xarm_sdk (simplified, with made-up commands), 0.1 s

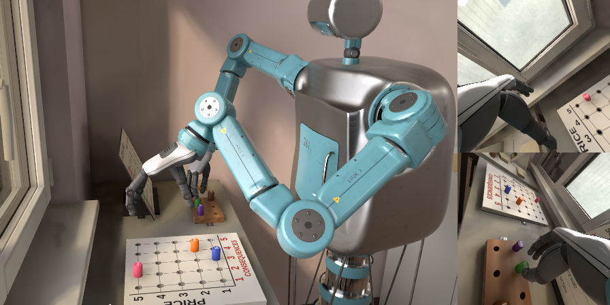R 344 -373 76, -1 0 -100, 75 66 -1, 28, tips 15 25 124, 24 68 125, 6 69 126. L 530 99 258, 0 0 -100, -100 0 0, 96, tips 15 12 123, 21 -106 124, 4 -106 125. Base. Camera 647 929 639, -28 -91 -30, -96 28 4
right.set_servo_cartesian([343.7, -372.5, 75.9, -179.6, -0.3, 131.3])
right.set_gripper_position(250)
right.move_thumb(14.7, 25.2, 124.0)
right.move_index(23.8, 68.3, 125.3)
right.move_middle(6.4, 68.6, 125.5)
left.set_servo_cartesian([529.6, 99.3, 258.3, 179.9, 0.0, -90.0])
left.set_gripper_position(850)
left.move_thumb(15.2, 12.0, 123.1)
left.move_index(21.2, -105.6, 124.3)
left.move_middle(4.1, -106.2, 125.3)
base.move(0.0, 0.0, 0.0)

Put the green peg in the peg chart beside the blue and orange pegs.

right.set_servo_cartesian([343.8, -374.9, 53.1, -179.6, -0.3, 131.6])
right.set_gripper_position(248)
right.move_thumb(15.0, 25.3, 124.1)
right.move_index(23.7, 67.8, 125.3)
left.set_servo_cartesian([529.3, 99.0, 258.6, 180.0, 0.0, -90.0])
